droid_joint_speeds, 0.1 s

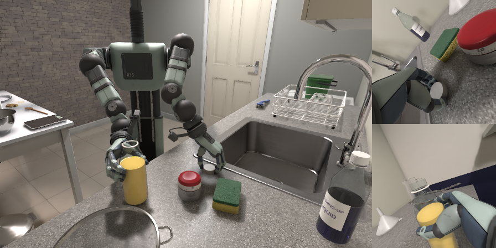R joints 94 -13 29 51 11 42 55, 743 70 100, 66 71 -26, 75 -65 12, 57, tips 14 2 104, 18 72 105, 4 72 105, -10 71 103. L joints 109 0 13 65 47 -16 38, 630 287 13, -1 0 -100, -49 -87 0, 35, tips 12 -13 104, 17 -61 106, 3 -60 106, -10 -54 102. Torso joints 782. Camera 1191 169 395, -93 6 -37, 6 100 1

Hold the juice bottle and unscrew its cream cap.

[0.02, 0.01, 0.01, 0.05, 0.01, 0.03, 0.01, 0.20, 0.000, -0.032, -0.001, 0.000, 0.046, 0.000, 0.000, 0.041, 0.000, 0.000, 0.046, -0.005, 0.15, 0.01, 0.02, 0.10, 0.03, -0.05, -0.03, 0.43, 0.005, 0.027, -0.002, 0.002, -0.044, -0.005, -0.001, -0.046, -0.005, 0.000, -0.042, 0.000, 0.000]
